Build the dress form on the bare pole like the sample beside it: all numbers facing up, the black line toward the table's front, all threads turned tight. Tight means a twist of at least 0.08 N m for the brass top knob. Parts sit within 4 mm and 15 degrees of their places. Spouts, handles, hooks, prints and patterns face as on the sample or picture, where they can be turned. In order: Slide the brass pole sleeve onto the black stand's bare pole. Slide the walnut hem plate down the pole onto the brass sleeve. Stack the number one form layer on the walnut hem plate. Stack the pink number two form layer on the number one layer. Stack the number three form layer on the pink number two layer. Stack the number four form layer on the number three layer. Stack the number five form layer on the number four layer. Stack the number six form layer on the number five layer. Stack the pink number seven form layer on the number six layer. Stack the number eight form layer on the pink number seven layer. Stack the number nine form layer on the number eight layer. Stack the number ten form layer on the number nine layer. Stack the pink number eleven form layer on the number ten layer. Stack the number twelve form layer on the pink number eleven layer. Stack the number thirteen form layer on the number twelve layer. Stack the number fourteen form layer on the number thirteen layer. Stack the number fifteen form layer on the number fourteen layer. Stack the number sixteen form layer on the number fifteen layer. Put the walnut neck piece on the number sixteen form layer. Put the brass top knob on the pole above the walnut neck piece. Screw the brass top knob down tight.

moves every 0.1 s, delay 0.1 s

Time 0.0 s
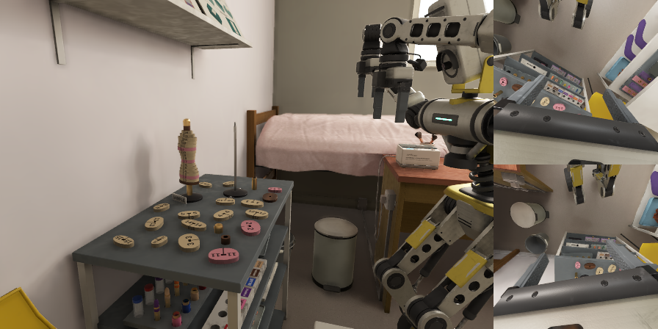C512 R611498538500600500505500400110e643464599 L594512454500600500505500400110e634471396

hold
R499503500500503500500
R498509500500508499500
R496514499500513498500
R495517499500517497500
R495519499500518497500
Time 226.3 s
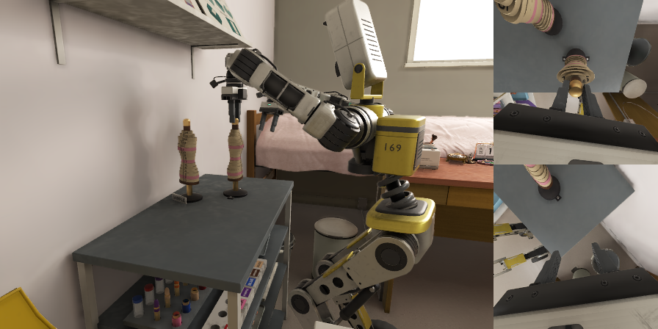C512 R522537600476594476430500572060e604507613 L488522541500600500549500587025e501478470

L500500499500542500500
L500500499500551500500
L500500499500552499500
L500500499500552499500
L500500499500552500500e497505499
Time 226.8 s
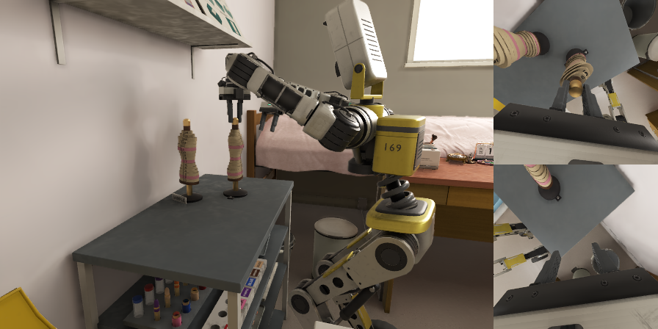C512 R522537600476594476430500572060e604507613 L488522541500600500593500536025e499481471

L500500499500552500500
L499500499500552499500
L499500500500553499500
L500500500501550500500
L500500500500532500500
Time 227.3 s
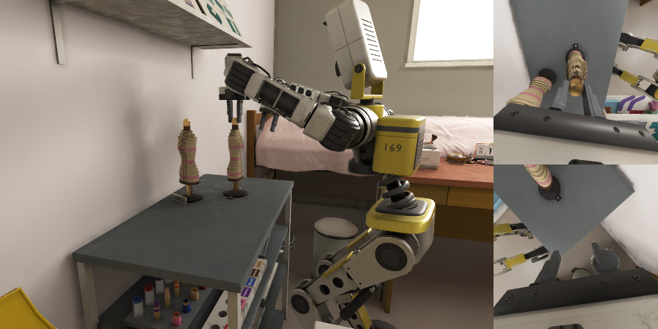C512 R522537600476594476430500572060e604507613 L488522540500600500584499445027e497485471

L500500500500513500500
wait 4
L501500501
hold
hold
L501500501500501500526
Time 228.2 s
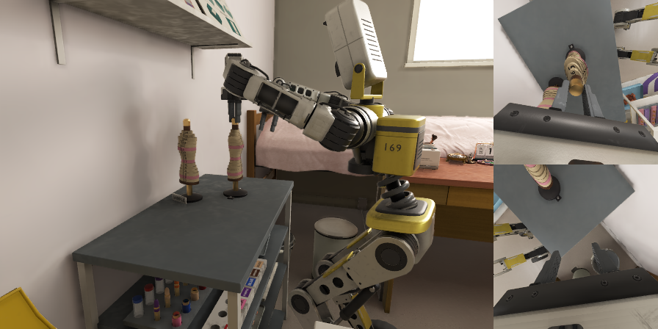C512 R521537600476594476430500572060e604507613 L488522540500600500565500424026e496486471

hold
hold
hold
L502495500
L506487501
L513486503499500502500
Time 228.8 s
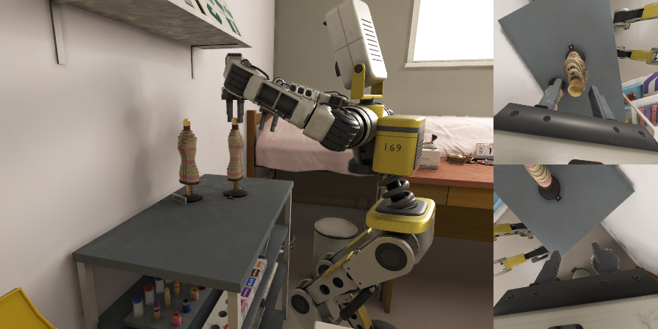C512 R521537600476594476430500572060e604507613 L488521540500600500565500424052e496486472

L522494505496500505500
L529502503494500506500e513484508
L531503497495500506500e514480501
L527497487496500505500e509483492
L521489476e505485482
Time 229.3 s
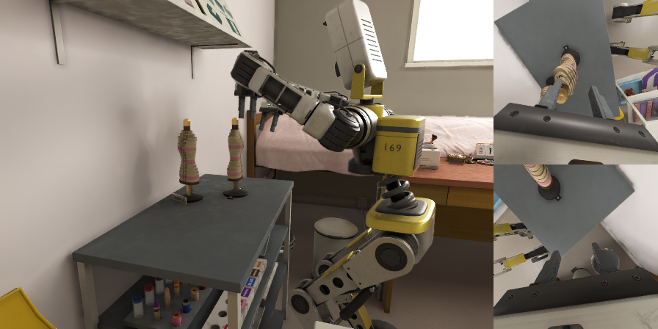C512 R522537600476594476430500572060e604507613 L501518541492599493565500424052e502478474

L511486469501500499500e502485468
L499488465503500495500e497492459
L490492468505500493500
L484498475505500493500
L487501484504500495500
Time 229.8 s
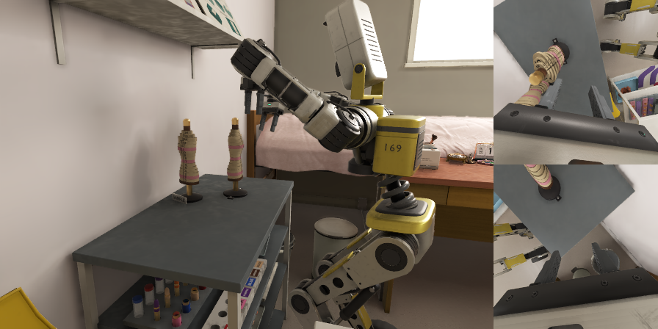C512 R522537600476594476430500572060e604507613 L504513526495600496565500424052e502474458

L493501493502500497500
hold
hold
hold
hold
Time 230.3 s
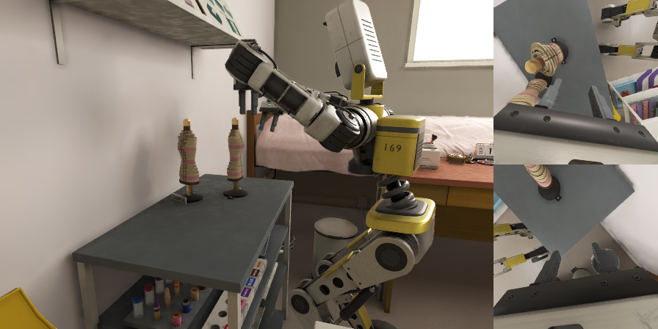C512 R522537600476594476430500572060e604507613 L501513522500600500565500424052e499477452

hold
hold
hold
hold
hold
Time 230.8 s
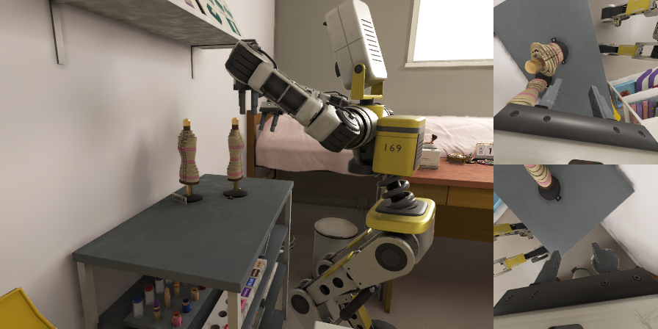C512 R522537600476594476430500572060e604507613 L501513522500600500565500424052e499477452

hold
hold
hold
hold
hold
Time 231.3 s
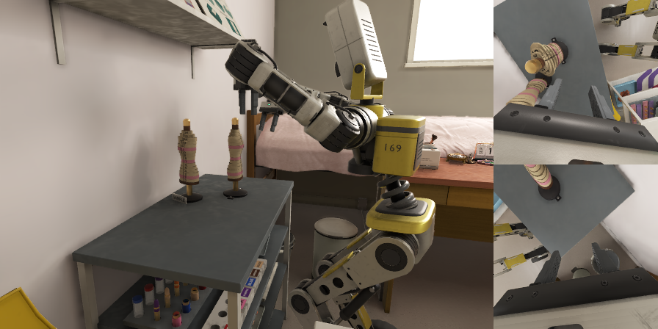C512 R522537600476594476430500572060e604507613 L501513522500600500565500424052e499477452

done
